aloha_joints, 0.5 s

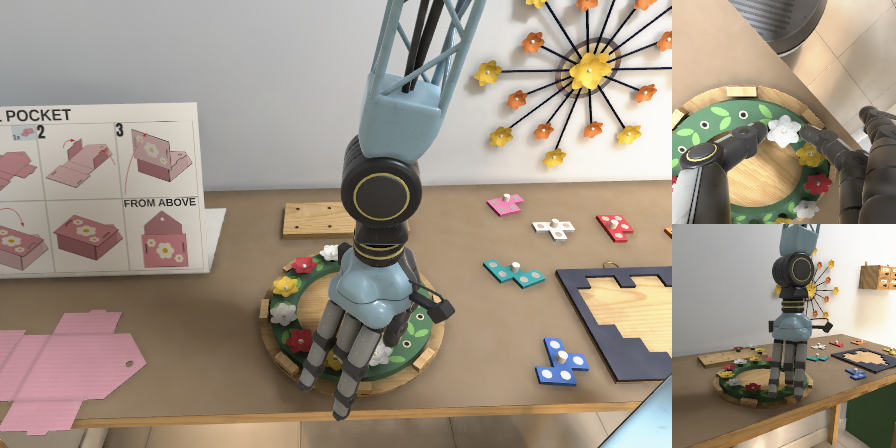R joints -9 37 15 136 -31 13 -48, 440 174 55, -7 2 -100, -17 99 3, 40, tips 0 -33 176, 30 98 175, 0 30 178, -30 104 173. Torso joints 500. Camera 162 425 593, 64 -43 -64, -56 -83 -1
[-0.157, 0.638, 0.269, 2.380, -0.534, 0.230, -0.836, 0.26, 0.000, -0.033, 0.176, 0.030, 0.098, 0.175, 0.000, 0.030, 0.178, -0.030, 0.104, 0.173, 0.500]

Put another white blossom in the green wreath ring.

[-0.170, 0.650, 0.254, 2.378, -0.540, 0.216, -0.830, 0.16, 0.000, -0.027, 0.175, 0.030, 0.098, 0.175, 0.000, 0.022, 0.175, -0.030, 0.109, 0.169, 0.500]
